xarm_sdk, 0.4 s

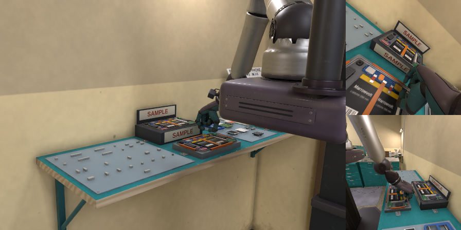R 494 -234 37, 0 0 -100, 100 -1 0, 10, tips 17 29 106, 18 64 108, 6 43 74, -10 40 66, -22 39 59. Base. Camera -255 677 355, 70 -68 -21, -69 -72 3
arm.set_servo_cartesian([494.1, -234.0, 37.0, 179.9, -0.2, 89.2])
arm.set_gripper_position(86)
arm.move_thumb(17.5, 29.1, 106.2)
arm.move_index(18.0, 64.2, 107.7)
arm.move_middle(6.5, 43.5, 74.2)
arm.move_ring(-10.0, 40.1, 66.0)
arm.move_little(-21.5, 38.6, 59.2)
base.move(0.0, 0.0, 0.0)

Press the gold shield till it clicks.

arm.set_servo_cartesian([495.1, -232.4, 31.1, 179.9, -0.2, 89.2])
arm.set_gripper_position(16)
arm.move_thumb(17.5, 34.1, 106.2)
arm.move_index(18.0, 59.2, 107.7)
arm.move_middle(6.5, 43.5, 74.4)
arm.move_ring(-10.0, 39.9, 65.7)
arm.move_little(-21.2, 38.6, 59.6)
base.move(-0.1, 0.1, 0.0)
